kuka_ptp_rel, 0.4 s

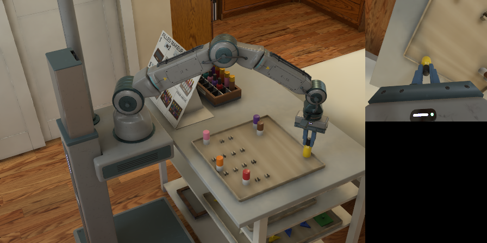R joints 27 58 -9 64 10 58 -73, 641 -342 81, 0 0 -100, -59 81 0, 15. Torso joints 487. Camera -311 -1345 1161, 33 74 -59, 90 -44 -5

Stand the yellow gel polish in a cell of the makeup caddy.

PTP_REL {A1 -5.40, A2 -8.89, A3 -1.35, A4 9.86, A5 0.21, A6 -0.83, A7 3.17}
GRIP(0.2)
